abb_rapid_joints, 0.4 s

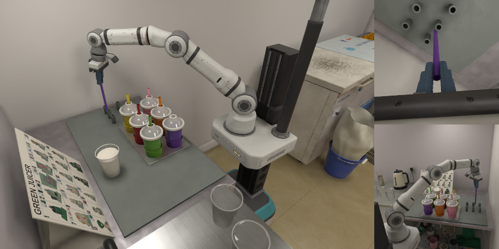R joints 42 47 48 0 75 0, 600 -492 231, 13 -11 -98, 67 74 0, 10. Torso joints 482. Base. Camera 803 656 757, -43 -68 -59, -84 54 1
MoveAbsJ [42.4,47.2,47.9,0.2,74.9,-0.4], vmax, fine, tool0;
g_MoveTo 10.4;
Set_torso [482.1];
Set_base [0.0,0.0,0.0];

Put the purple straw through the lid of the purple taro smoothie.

MoveAbsJ [41.1,35.5,58.2,-0.1,76.3,0.9], vmax, fine, tool0;
g_MoveTo 10.0;
